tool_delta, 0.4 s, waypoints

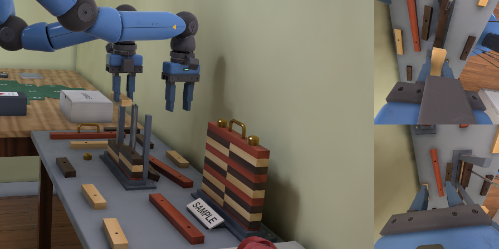R 2 310 1534, 0 100 0, -85 0 -52, 44. L -157 307 1584, 3 100 0, -92 3 -38, 29. Base. Camera 520, 2 23 97, 100 -9 0

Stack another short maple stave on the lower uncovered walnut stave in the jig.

R500500500 L499502575500498500472 B500500500
